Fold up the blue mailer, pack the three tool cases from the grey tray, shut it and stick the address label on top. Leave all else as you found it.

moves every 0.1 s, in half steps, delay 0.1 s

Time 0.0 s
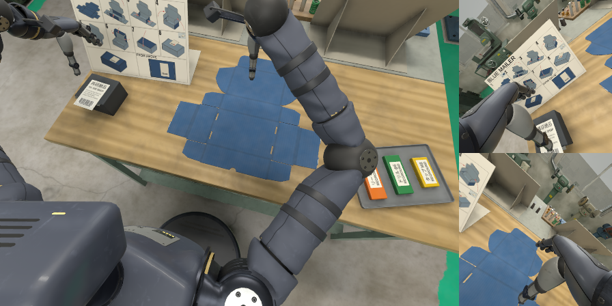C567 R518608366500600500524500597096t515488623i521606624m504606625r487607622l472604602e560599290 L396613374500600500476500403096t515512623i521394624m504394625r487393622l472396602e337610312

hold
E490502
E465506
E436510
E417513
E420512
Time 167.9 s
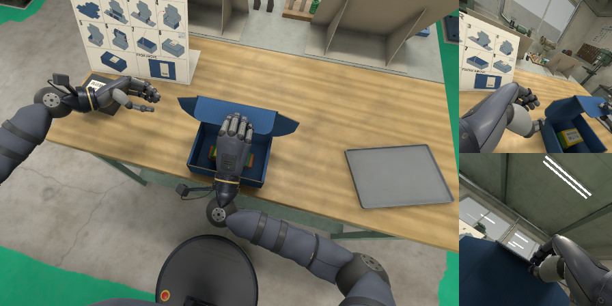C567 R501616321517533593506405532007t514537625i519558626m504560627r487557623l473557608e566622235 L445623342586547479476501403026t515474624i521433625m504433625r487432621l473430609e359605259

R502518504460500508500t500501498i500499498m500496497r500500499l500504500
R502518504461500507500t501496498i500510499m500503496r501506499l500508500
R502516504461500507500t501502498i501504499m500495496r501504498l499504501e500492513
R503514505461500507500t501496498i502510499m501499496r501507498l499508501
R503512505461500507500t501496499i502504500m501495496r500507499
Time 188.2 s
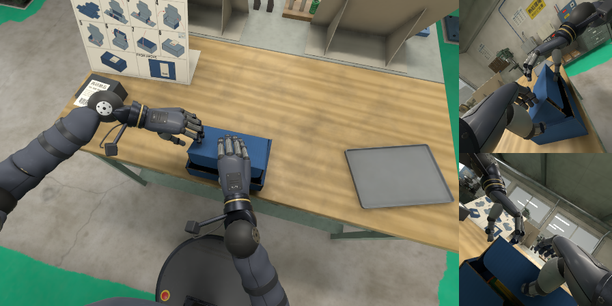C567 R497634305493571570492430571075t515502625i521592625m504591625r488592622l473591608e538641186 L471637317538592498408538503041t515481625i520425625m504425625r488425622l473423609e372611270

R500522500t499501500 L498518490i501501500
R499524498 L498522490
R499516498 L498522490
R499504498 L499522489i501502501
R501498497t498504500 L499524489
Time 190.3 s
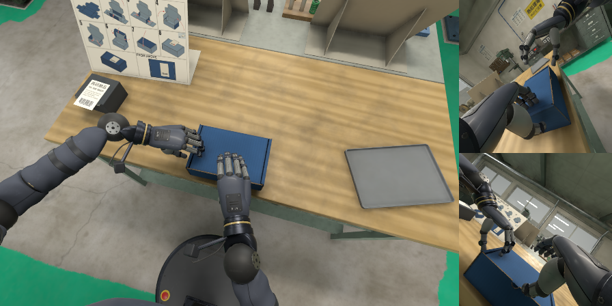C567 R497636294492572569491430571069t515505624i521589625m504589625r488590622l473588609e543639176 L469651313540592500408540502039t515479625i521427625m504424626r488427622l473425609e370615262

R553496513472476493500t500506500i500494500m500495500r500495500l500493500 L449454504502474490500t500497499i500504500m500506499r500504500
R552496511470476492500t500506500i500494500m500495500r500495500l500494500 L427466504504466485500t500497499i500501500m500501500
R548496513470476492500i500494500m500495500r500495500l500494500 L412474502507460481500t501492498i500504499m500502499
R544498519472476491500t500504500i500495500m500495500r500495500l500494500 L409478504508458480500t500499500i500501500m500501500
R547500533471478490500t500504500i500495500m500495500r500495500l500494500 L410480507508456480500t500496499i500503499
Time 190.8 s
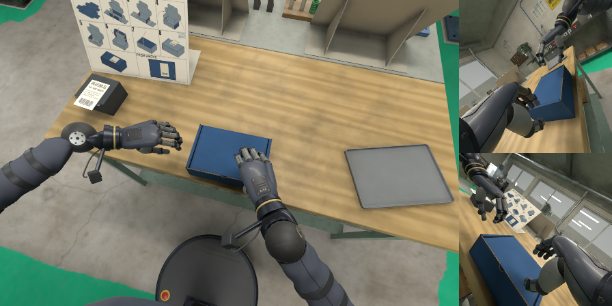C567 R511635297485588545469452582052t515514624i521580625m504582625r488582622l473577609e579625199 L451641314548586517417551477025t516471623i521432625m504430625r488432622l473430609e352604244

R546502547472478487500i500495500m500495500r500495500l500494500 L411482509507456481500t499504501i500499500m500502500
R544504556472478487500t500504500i500496500m500495500r500495500l500494500 L411486509507458481500t500499500i500501500m501500500
R542504564472478487500i500496500m500495500r500495500l500495500 L408488511509460482500t500504501i500499501m500501500
R540502565473480486500t500503500i500496500m500495500r500495500l500495500 L402498522510462484500t500498500e539544410
R537500560476480487500t500503500i500496500m499495500r500495500l500496500 L399510535509466487500t500502500
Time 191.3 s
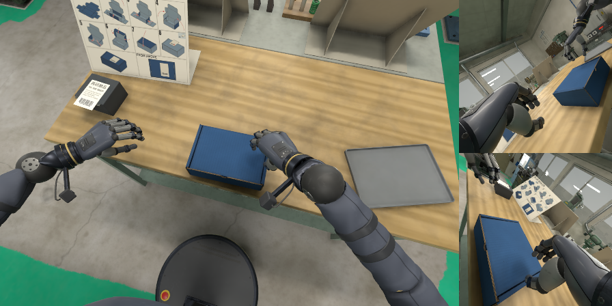C567 R523637309490598519449478583040t515519624i521573625m504575625r488575622l473568609e589611218 L429636318551576540439565455025t515472624i521433625m504431625r488432622l473430609e353608219

R522500536485488492500t500503500i500496500m499495500r500495500l500495500 L397518544511470490500t500502500
R506500513t500504500i500496500m500495500r500495500l500496500 L398522551514470491500
Ri500496500m500495500r500495500l500496500 L398524551514472491500e553550508
R501500497500500500500t500504500i500496500m500495500r500495500l500496500 L398524551512474492500e544540523
R500500500t500504500i500496500m500495500r500495500l500496500 L399524553512472492500e543540535
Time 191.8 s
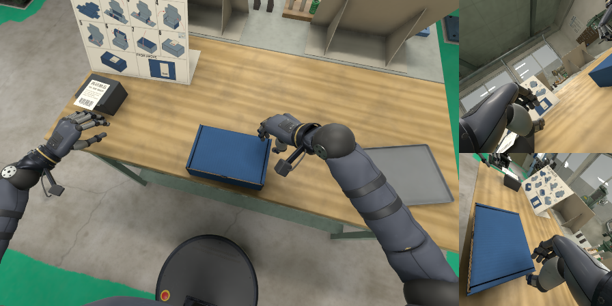C567 R528637317495600507441491580028t515524624i521566625m504566625r488567622l473561609e588606229 L397641332543564564463577448027t515474624i521432626m504432625r488432622l473430609e370624213

Rt500504500i500496500m500495500r500495500l500496500 L400526554512472492500e540536543
Rt500504500i500496500m500495500r500495500l500496500 L400526554512472492500e535530554
Rt500504500i500496500m500495500r500495500l500496500 L408524548512474492500e528522560
Rt500504500i500496500m500495500r500494500l500496500 L445514528507484497500
Rt500504500i500496500m500495500r500494500 L482504509
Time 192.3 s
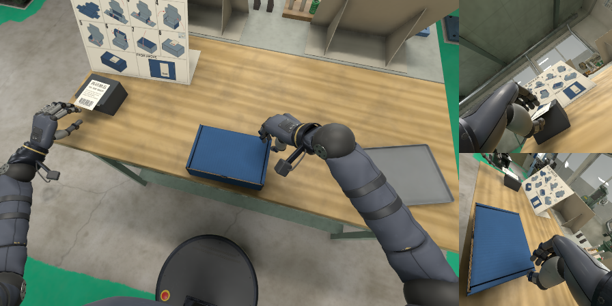C567 R528637317495600507441492580016t515529624i521561625m504559625r488560622l473555609e588606229 L372647346531553579481585450027t515474624i521432626m504432625r488432622l473430609e378631225

Rt500504500i500495500m500495500r500494500
Rt500504500i500495500m500495500r500495500 L502498499
Rt500504500i500495500m500496500
Rt500504500i500495500
Rt500504500
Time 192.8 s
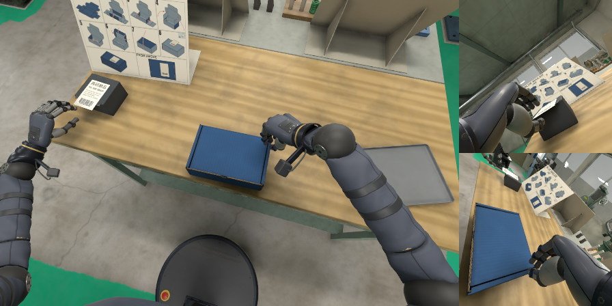C567 R528637317495600507441492580003t515535624i521554625m504552626r488552622l473553609e588606229 L370647347529553580482585450027t515474624i521432626m504432625r488432622l473430609e378631226

R500502500t500504501
Rt500504501
Rt500505500
Rt500508497i499496498m500498499
Rt501514494i499492497m500496498
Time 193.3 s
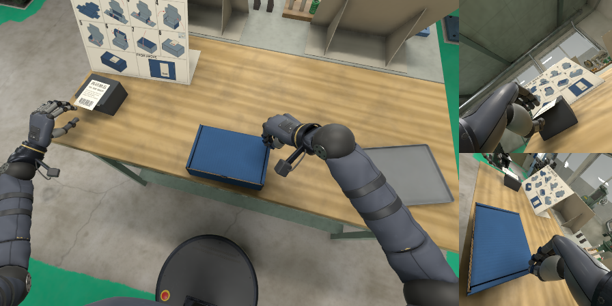C567 R528637317495600507441492580000t515540625i521551626m504551626r488551622l473553609e588606229 L370647347529553580482585450027t515474624i521432626m504432625r488432622l473430609e378631226

Rt502515494i499491497
Rt501507497i500494498m500499499
Rt501502500i500497499m501500500 L503502505
Rt501501499 L508510523
L514514535
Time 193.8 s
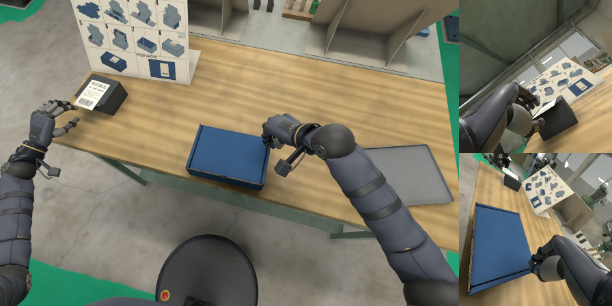C567 R528637317495600507441492580000t515542624i521551626m504550625r488551622l473553609e588606229 L371648348529553580482585450027t515474624i521432626m504432625r488432622l473430609e378631227

L516512539
L514508535
L510504531
L508500523
L505500511
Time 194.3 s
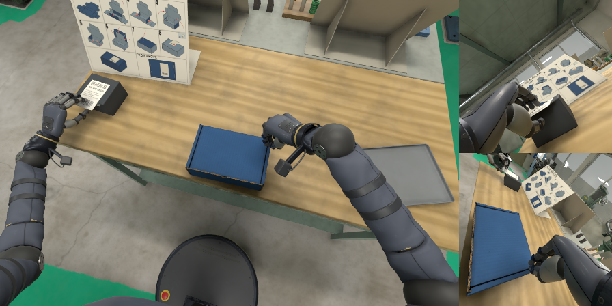C567 R528637317495600507441492580000t515541624i521551626m504550625r488551622l473553609e588606229 L375650359529553580482585451027t515474624i521432626m504432625r488432622l473430609e382632238

hold
hold
L500498500t500496500i500505500m500504500r500505500l500505500
hold
Li500506500m500504500r500505500l500505500
Lt500497500i500506500m500505500r500505500l500505500
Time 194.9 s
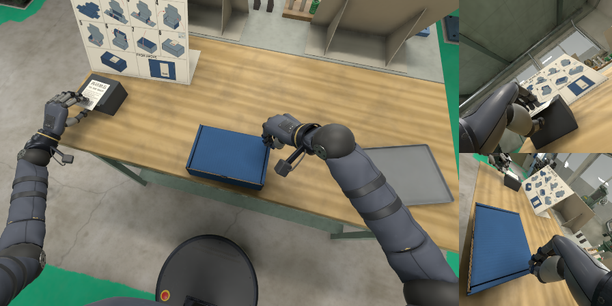C567 R528637317495600507441492580000t515541624i521551626m504550625r488551622l473553609e588606229 L375650359529553580482585450020t515471624i521437626m504435625r488436622l473434609e382632238

Lt500497501i500506500r500505500
Lt500497500i500506499m500505500r500505500l500504500
Lt500496500i500506500m500505500r500505500l500504500
Lt500495500i500505500m500505500r500505500l500504500
Li500499500m500505500r500505500l500504500
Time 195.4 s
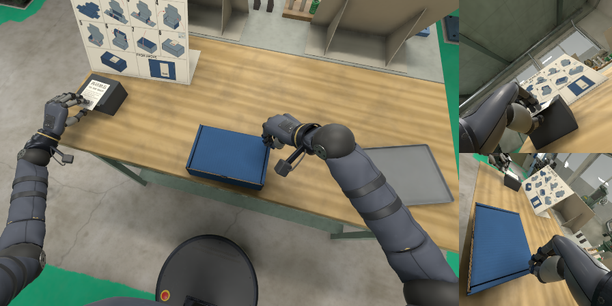C567 R528637317495600507441492580000t515541624i521551626m504550625r488551622l473553609e588606229 L375650359529553580482585450009t515467624i521444626m504442625r488444622l473440609e382632238

Lt500495500i500499499m500505500r500505500l500504500
Lt500495500m500505500l500504500
Lt500494500m500500499r500501500l500504500
Lt500496499i500501500m500502499r500502499l500504500
Lt501491497i500504499m500504498r500503499
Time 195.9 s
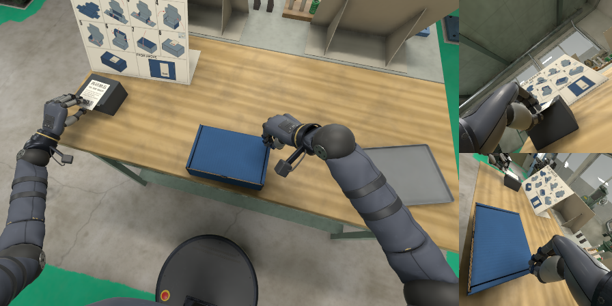C567 R528637317495600507441491580000t515541624i521551626m504550625r488551622l473553609e588606229 L375650359529553580482585451004t515463625i521444625m504444626r488447623l473446609e382632238

Lt501491496m500505498
Lt501489497i500505499m501506498l500502500
Lt501490497m501507498r501504498
Lt501490497i500505498r501505498
Lt501489496i499506498m500507497
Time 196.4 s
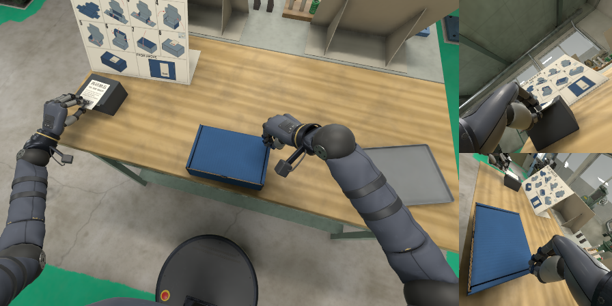C567 R528637317495600507441491580000t515541624i521551626m504550625r488551622l473553609e588606229 L375649359529552580482585451000t515460624i521446625m504446626r488448622l473450609e382632238

L501500502t501488496
L501484502t501487495i499506497
L500468500
L498454496t502485494i500507497m501506497e474488482
L497442493i500509497e467484478
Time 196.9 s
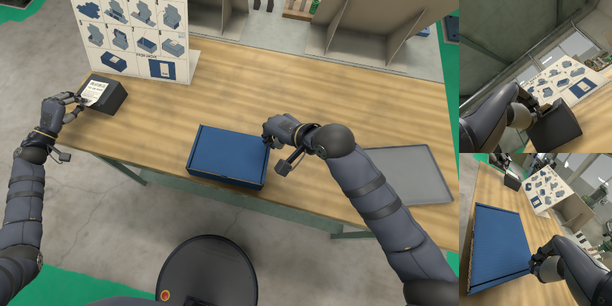C567 R528638317495600507441492580000t515541624i521551626m504550625r488551622l473553609e588606229 L375646359529553580482585450000t515458624i520446625m504448625r488451621l473450609e380632237

L498436490t501485494i500510496m501506497e465480477
L495434485502500499500t501484494i499511496m500506497e466478474
L492434473504500498500t501483493e472482465
L491438458505500497500e481488456
L498448445508500498500e494494445
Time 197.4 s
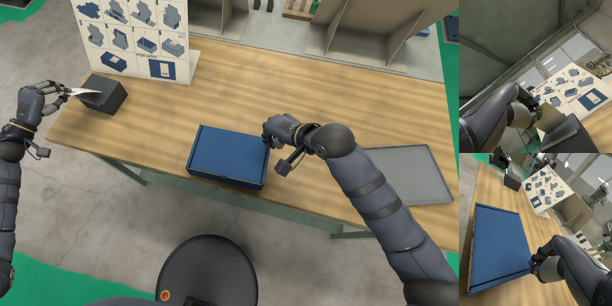C567 R528637317495600507441492580000t515541624i521551626m504550625r488551622l473553609e588606229 L373629355529552580483585451000t516458623i521447625m504448625r488452621l473450609e371626229

L520460444508498498500e508502443
R502500499 L559474456505496497500e518508445
L594488469502496499500e520508453
L614496475500496500500e517504461
L622496477500494500500e506498471
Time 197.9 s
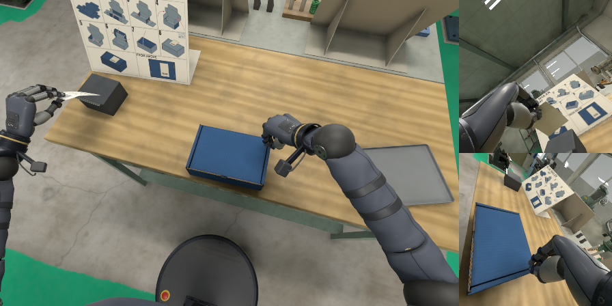C567 R528637317495600507441492580000t515541624i521551626m504550625r488551622l473553609e588606229 L388619341527548584485588455000t515457623i520447625m504448625r488452621l473450609e373626212

L624498477500494500500
L624498477498496501500
L623496479498496501500e472484524
L623498479498496501500e491502537
L620500478498496501500i500512495e516520543
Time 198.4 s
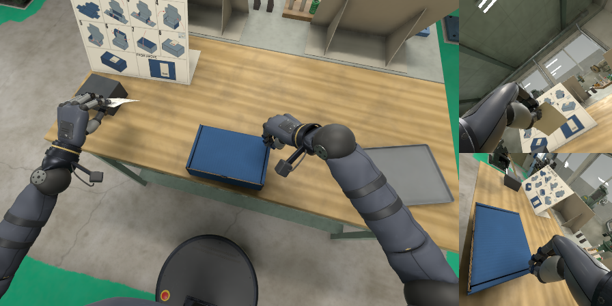C567 R528637317495600507441492580000t515541624i521551626m504550625r488551622l473553609e588606229 L419618336523549584487587453000t515457623i520447625m504448625r488452621l473450609e369624213

L620500478498496501500e539534541
L616502478e561542535
L614504479497500499500e572544526
L611506478497500499500e583542520
L610506479498500501500e588538513
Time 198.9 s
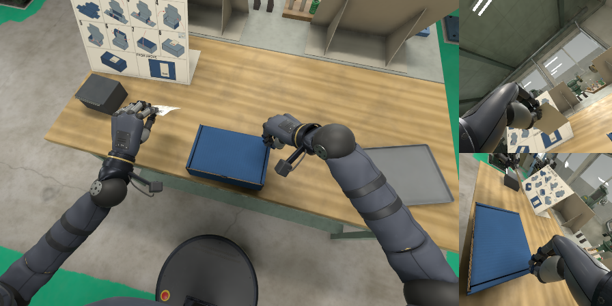C567 R528637317495600507441492580000t515541624i521551626m504550625r488551622l473553609e588606229 L455619329520550584489586451000t516458624i522447625m504448625r488452621l473450609e387636223

L610506481e593532509
L610506481498502501500e584522518
L610506479e559512550
L610506479497502499500e544504579
L609508482e551500580
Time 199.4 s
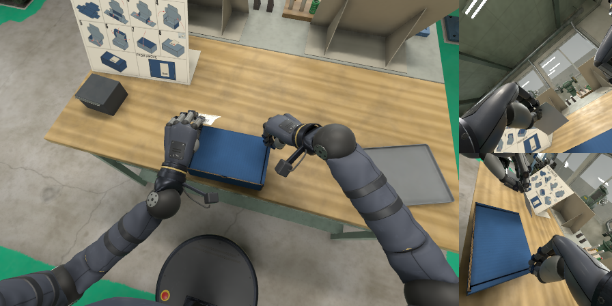C567 R528637317495600507441492580000t515541624i521551626m504550625r488551622l473553609e588606229 L486621323519551584488586450000t516458624i522447625m504448625r488452621l473450609e408641234

L590506484498500501500e556500549
L547502491
L511500495
hold
hold
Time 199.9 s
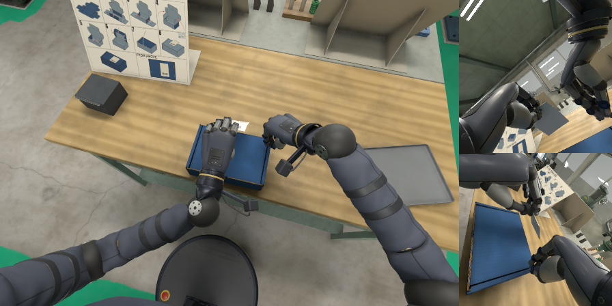C567 R528637317495600507441491580000t515541624i521551626m504550625r488551622l473553609e588606229 L501622320519552583488585449000t516458624i522447625m504448625r488452621l473450609e416641240

L499500503
Lt501484494m501507497
L500514496
L498530490
L494536483
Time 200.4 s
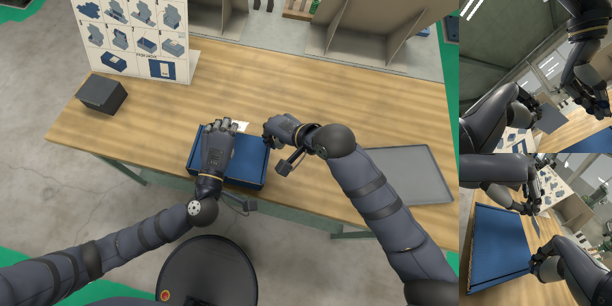C567 R528637317495600507441492580000t515541624i521551626m504550625r488551622l473553609e588606229 L501624319519552583488585449000t516458624i522447625m504448626r488452621l473450609e415641238

L493532477
L493528472
L494526469
L494528469
L493532472
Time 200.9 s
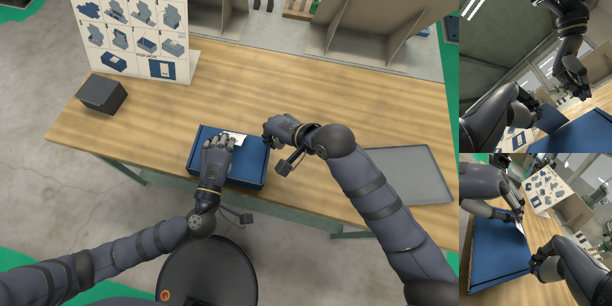C567 R528637317495600507441492580000t515541624i521551626m504550625r488551622l473553609e588606229 L499632312519552583488585449000t516458624i522447625m504448626r488452621l473450609e410642233

L493534477
L495534480
L497532484
L498530487
L498528490i498512494m500507496
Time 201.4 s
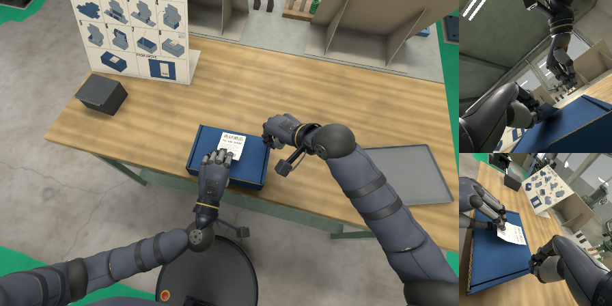C567 R528637317495600507441492580000t515541624i521551626m504550625r488551622l473553609e588606229 L498641307519552583488585449000t516458624i522447625m504448626r488452621l473450609e408641230

L496526491
L497516495
L499506498
hold
hold
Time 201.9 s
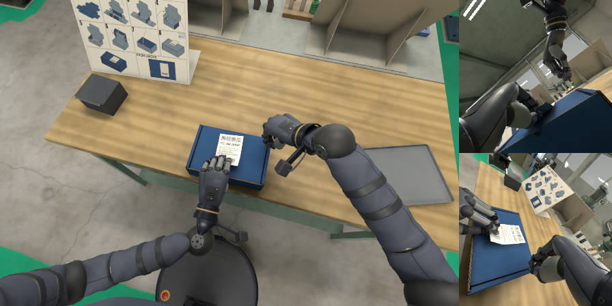C567 R528637317495600507441492580000t515541624i521551626m504550625r488551622l473553609e588606229 L497646305519552583488585449000t516458624i520447625m504449625r488451621l473450609e407641229

hold
hold
Lr500502499
hold
hold
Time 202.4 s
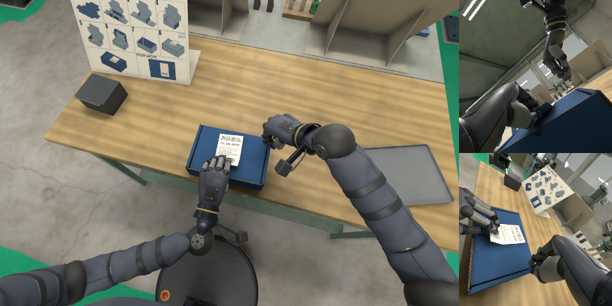C567 R528637317495600507441492580000t515541624i521551626m504550625r488551622l473553609e588606229 L497646305519552583488585449000t516458624i520447625m504449625r488451621l473450609e407641229

R462502509500510500500 L499500498499502498500
R424504518497520499500 L496500497499506498500
R410502521497522499500 L496502497500506500500
R413502521499522498500 L497500499500506500500t500484494m501505498r501503499
R424508518499520498500 L499500498500506500500
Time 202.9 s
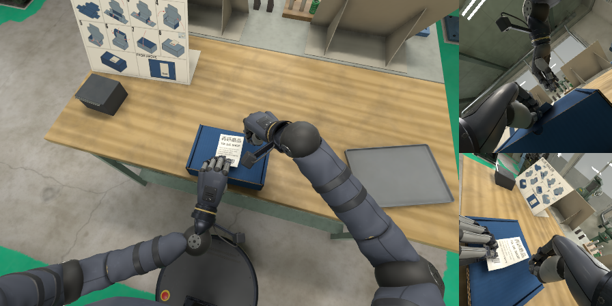C567 R511638321496600506454493589000t515541624i521551626m505550625r488551622l473553609e576611239 L497646304523552582486585450000t516458624i520447625m504449625r488452621l473450609e405641229

R440514513499516498500 L499500498500506500500
R460522508499510498500
R478530504500506500500
R490532502
R497530499
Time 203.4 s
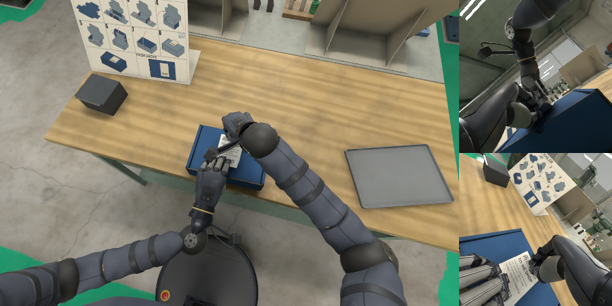C567 R501644323498600505463494593000t515541624i521551626m504550625r488551622l473553609e567615243 L497646304525552581484585450000t516458624i520447625m505449625r488452621l473450609e403640230

R500526500
R502524499 Lt500488495i500509496m500504498
R501520497t501509498i499495498m500499500 L500498500t500495498i500502499m500502499r500501500
Rt502519493i499489495m500496498 L500498500t500500499i500498501m500500499r500499500l500499500
Rt504528487i498484492m500493496 L500496500t500501500i500496501m500498500r500497500l500497500
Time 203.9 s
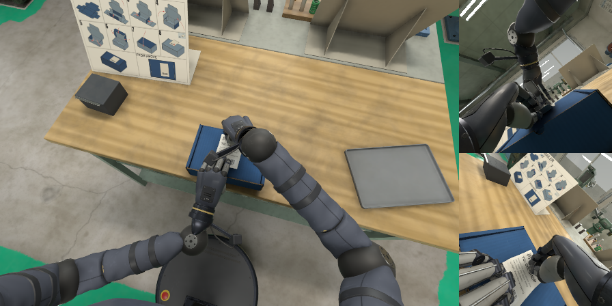C567 R500647323497600506463493593000t515542624i521551625m504549625r488551622l473553609e566617242 L497646304525552582484585450000t515460624i520448624m505448626r488453621l473450609e403640230

L500496500t500502500i500495500m500497500r500495500l500496500
Ri497485493 L500494500t500504500i500495500m500496500r500495500l500495500
L498494496t500507500i500494500m500493500r500493500l500492500e495500503
L492496479t500507500i500496501m500494500r500492500e486498493
L486494460t499506499r499492501l500493500
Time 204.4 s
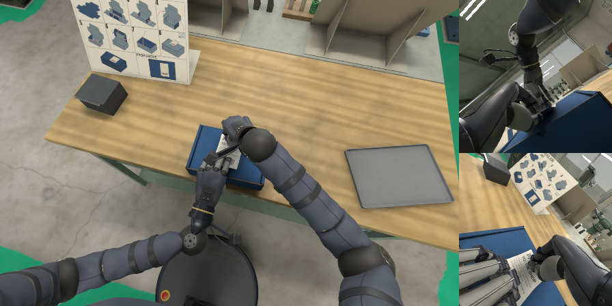C567 R500647323497600506463493592000t514546623i523548624m504548624r488551622l473553609e566617242 L497645303525552581485585450012t516467625i520440625m504441625r488444621l473441609e402640230

R502518499 L470492450
L452490450498502501500i501500500l500497500
L433486466495506503500t500501499
L420484489493508503500t500499500
L416486518487512506500e396450523
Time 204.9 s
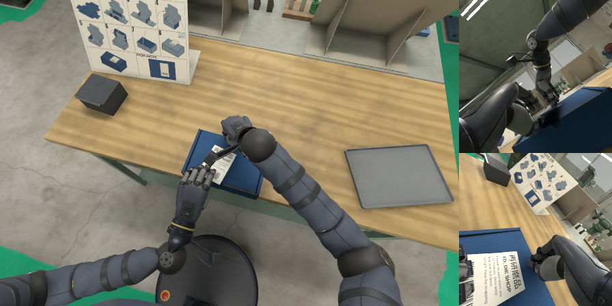C567 R500647323497600507463493592000t514547622i523548625m504549624r488551622l473553609e566617242 L481642294527555579481583448016t515470624i521439625m504439625r487439622l473437609e385635224

L416486538484518508500
L418484546482520509500t500498500
L418484546482520509500
L418484546483522510500
L418484546483522510500
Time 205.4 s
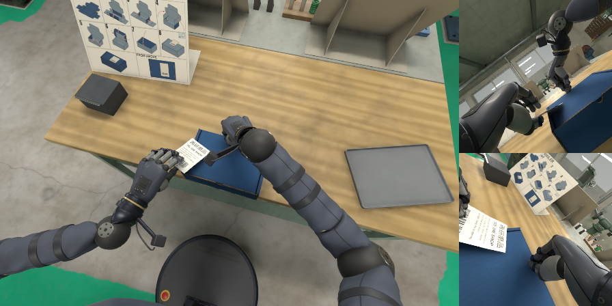C567 R500647323497600507463493592000t514547622i523548624m504548624r488551622l473553609e566617242 L461638303535568564466573441014t515468624i521439625m504439625r487439622l473436609e360617236

L418482546482520509500t500499501
L423484543482518509500
L454492529488512508500
L485498511
hold
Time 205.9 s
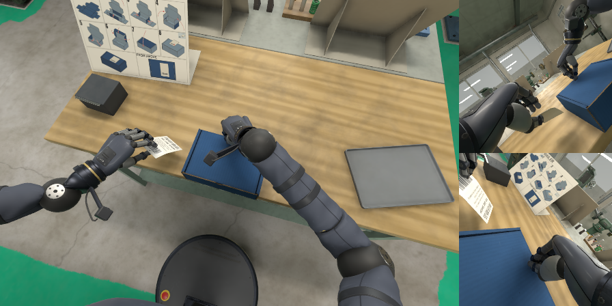C567 R500647323497600507463493592000t514547622i523548624m504548624r488551622l473553609e566617242 L443635311538579548451562438013t515467625i521439625m504439625r487439622l473436609e343581248

hold
hold
hold
L502502504
L503504505t500500499
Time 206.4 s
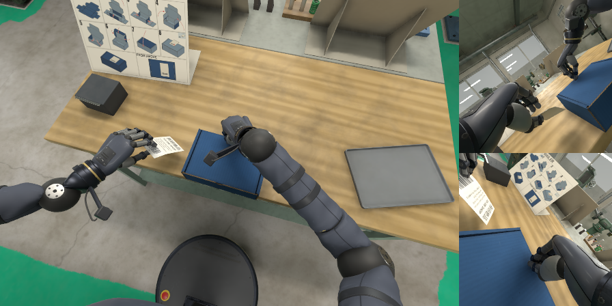C567 R500647323497600507463493592000t514547622i523548624m504548624r488551622l473553609e566617242 L443635311538579548451562438013t515467625i521439625m504439625r487439622l473436609e343581248

hold
hold
hold
Lt499501500
hold
